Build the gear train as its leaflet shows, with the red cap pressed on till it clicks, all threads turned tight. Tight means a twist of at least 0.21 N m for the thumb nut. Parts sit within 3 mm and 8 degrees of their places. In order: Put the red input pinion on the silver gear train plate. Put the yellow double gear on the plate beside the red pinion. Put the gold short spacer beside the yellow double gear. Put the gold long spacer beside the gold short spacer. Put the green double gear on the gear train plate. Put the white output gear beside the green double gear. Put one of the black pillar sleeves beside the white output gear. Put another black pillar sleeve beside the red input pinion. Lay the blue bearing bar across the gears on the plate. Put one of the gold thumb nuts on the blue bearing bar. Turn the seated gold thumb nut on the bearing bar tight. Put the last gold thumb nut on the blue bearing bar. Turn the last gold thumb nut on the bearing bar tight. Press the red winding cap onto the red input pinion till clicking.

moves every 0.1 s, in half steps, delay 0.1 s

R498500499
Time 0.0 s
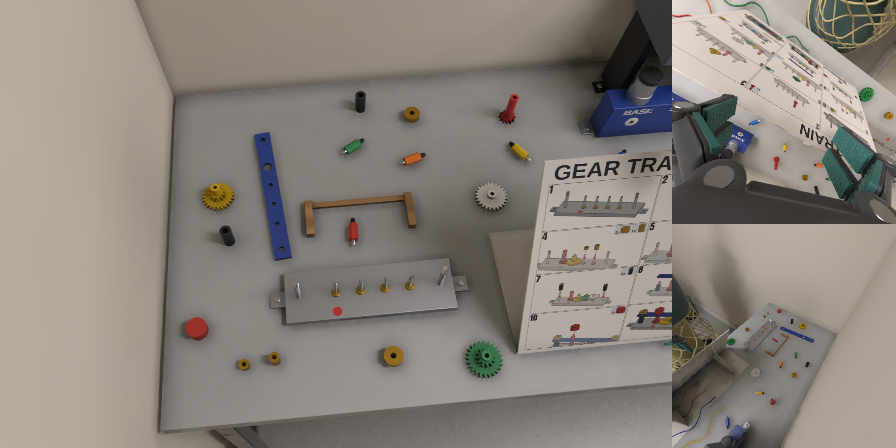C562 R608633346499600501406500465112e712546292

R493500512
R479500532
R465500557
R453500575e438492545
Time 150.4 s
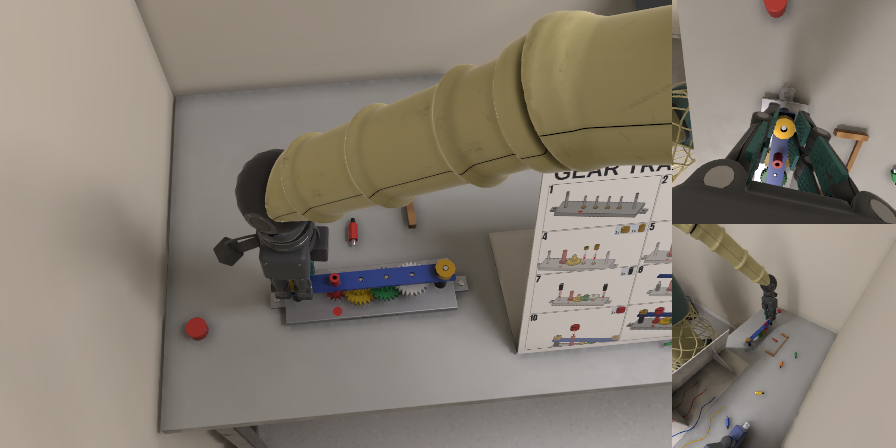C562 R483686327499600500504500600023e562545292

R498500499500500500500
hold
hold
hold
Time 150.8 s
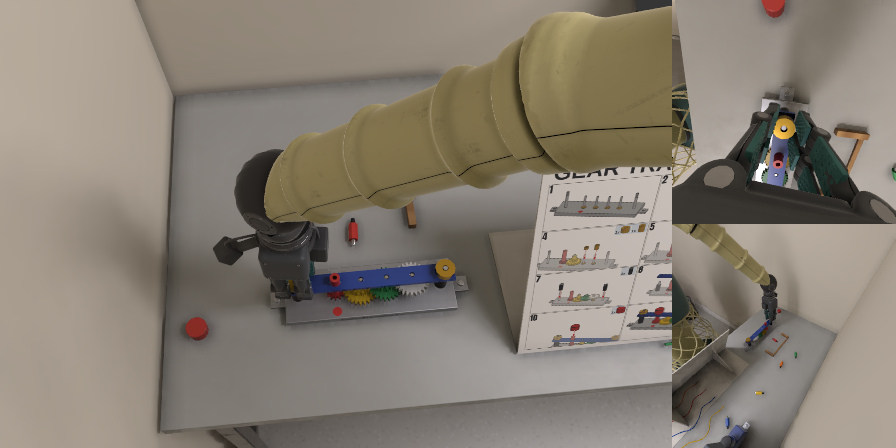C562 R483686327499600500505500600023e562544292

R498500499500498500512
R498498499
R498496499
R497496500499498502500
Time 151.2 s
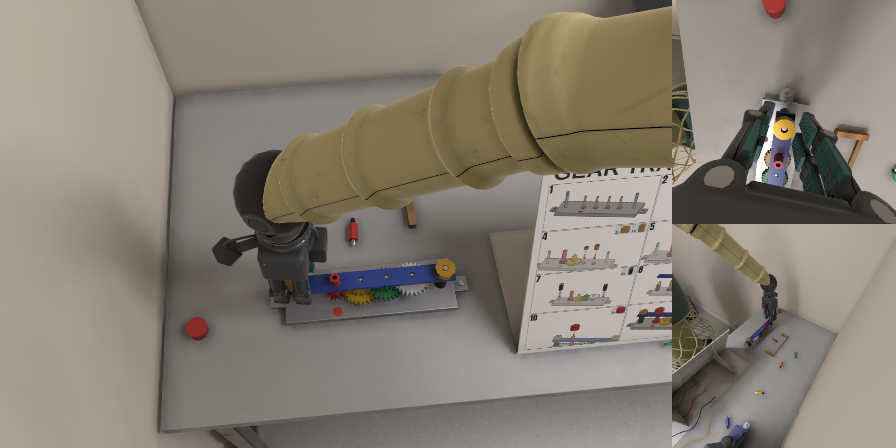C562 R482686326499600500505500600035e562545292

R500498500499494502500
R500500500500460500500
R500500500500414500500e534520547
R500502500500390500500
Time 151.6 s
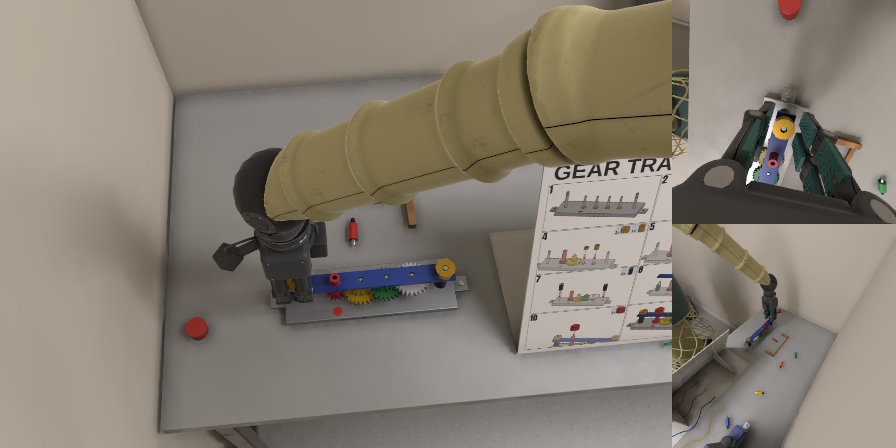C562 R482686326499600499482501598035e564545294

R502502501500384500500e548534564
R501500498500384500500
R500500500498384499500e543540558
R500500500498386499500
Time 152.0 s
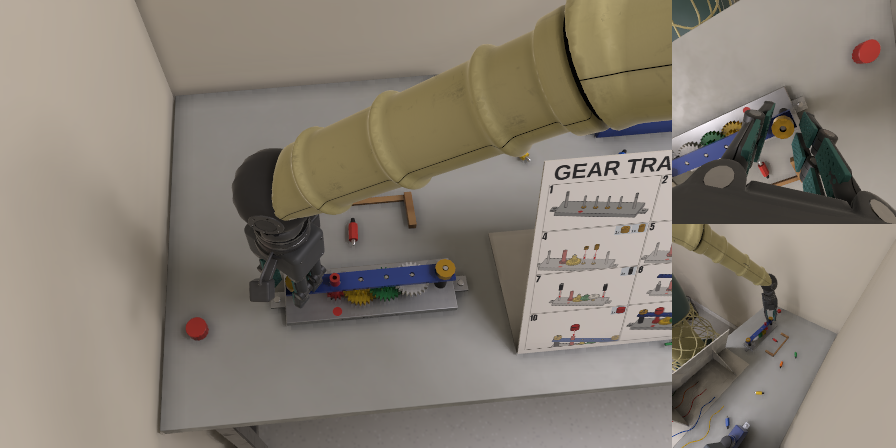C562 R482686326500600499413500549035e573552307

R500502500497386500500e537542547
R501500498499386502500e536542544
R500500500500388500500e532544541
R500500500500390500500
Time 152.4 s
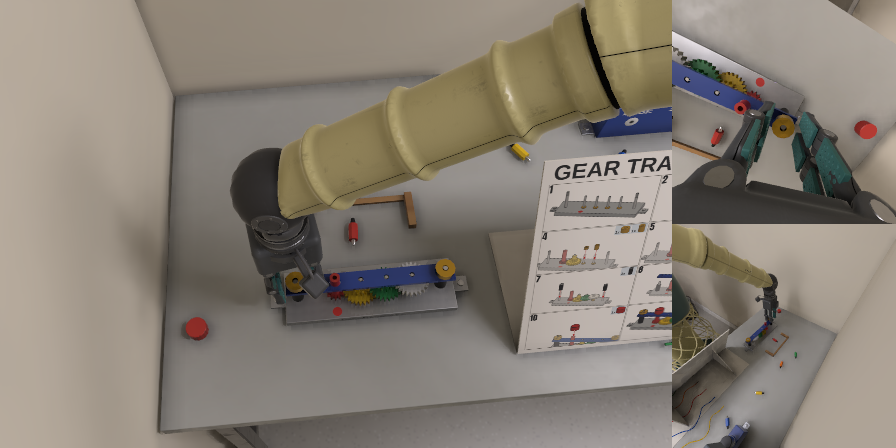C562 R482686326501600499407500464035e582561318

R500502500498390499500e523542532
R501502498498390499500
R500502500500390500500e521538525
R498500499500392500500
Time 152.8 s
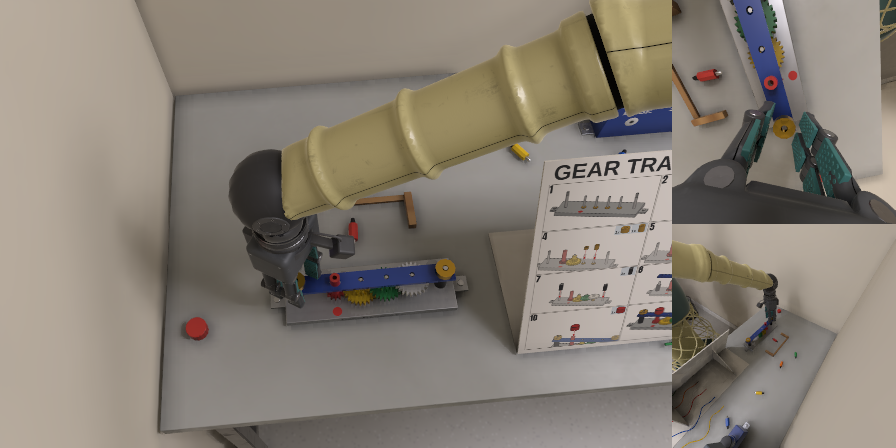C562 R483686327501600500465501406035e587570325

R500500497498394499500e518536522
R500500500500394500500
R500502500499394502500e518534519
R500500500498396499500
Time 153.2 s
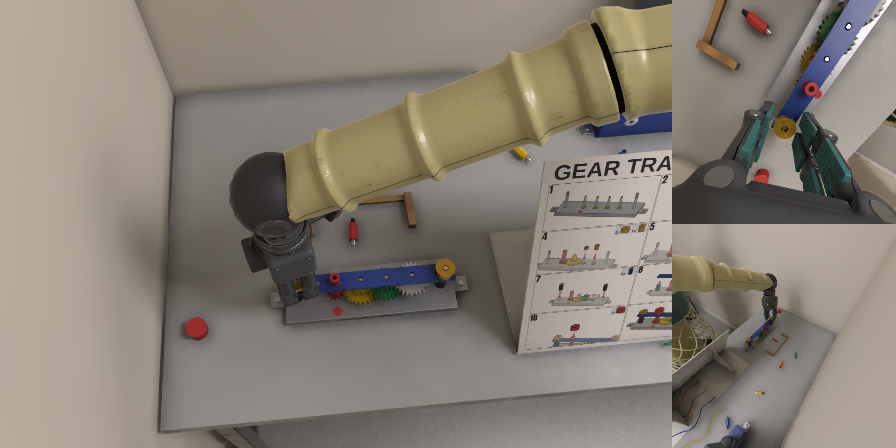C562 R482686327501600501544501410035e591577329

R500500500500396500500e516532515
R498500499500394500500
R500502500498396499500e513530513
R500498500497400500500
